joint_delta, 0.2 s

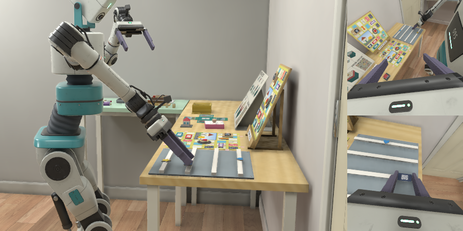R joints 28 105 -70 121 14 -30 96, 406 -534 843, 65 -22 -73, -32 -95 0, 49. L joints 66 65 -12 131 -58 88 2, 316 153 1198, 27 -71 -65, -94 -33 -2, 128. Torso joints 352. Base. Camera 110 -1852 1236, 18 97 -18, 98 -18 0

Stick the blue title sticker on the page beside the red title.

R498478537549534425474485 B500500500
